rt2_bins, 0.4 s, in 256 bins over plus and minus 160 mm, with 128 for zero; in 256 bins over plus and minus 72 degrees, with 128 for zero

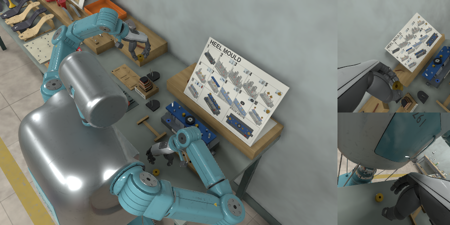R 278 -69 92, 0 0 -100, -58 81 -1, 50, tips 15 14 124, 24 79 125, 6 80 125. L 437 245 359, 0 0 -100, -99 17 0, 21, tips 15 -28 125, 24 -65 126, 6 -63 125. Base. Camera -97 -564 1176, 41 48 -78, 76 -65 -1

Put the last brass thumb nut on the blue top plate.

0 114 132 104 128 128 142 122 128 128 128 128 128 128 128 128 128 128 128 128 128 128 128 238 127 128 128 128 128 128 128 127 128 128 128 128
